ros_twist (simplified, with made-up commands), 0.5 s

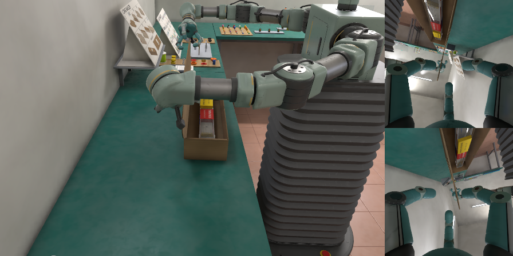R 588 -283 1064, -1 89 -46, -70 32 63, 54, tips 0 -36 137, 30 18 137, -30 18 137. L 588 294 1066, -1 -89 -47, 70 32 -63, 55, tips 0 35 137, 31 -18 137, -31 -18 137. Base. Camera 517 1128 1436, 2 -86 -50, -100 -4 2

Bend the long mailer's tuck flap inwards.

right_twist: {linear: {x: 0.002, y: 0.111, z: -0.001}, angular: {x: 0.00, y: -0.02, z: 0.00}}
right_gripper: {position: 0.055}
right_thumb: {thumb_x: 0.000, thumb_y: 0.000, thumb_z: 0.000}
right_index: {index_x: 0.000, index_y: 0.000, index_z: 0.000}
right_middle: {middle_x: 0.000, middle_y: 0.000, middle_z: 0.000}
left_twist: {linear: {x: -0.002, y: -0.100, z: -0.001}, angular: {x: 0.00, y: -0.02, z: 0.00}}
left_gripper: {position: 0.055}
left_thumb: {thumb_x: 0.000, thumb_y: 0.000, thumb_z: 0.000}
left_index: {index_x: 0.000, index_y: 0.000, index_z: 0.000}
left_middle: {middle_x: 0.000, middle_y: 0.000, middle_z: 0.000}
cmd_vel: {linear: {x: 0.000, y: 0.000}, angular: {z: 0.000}}
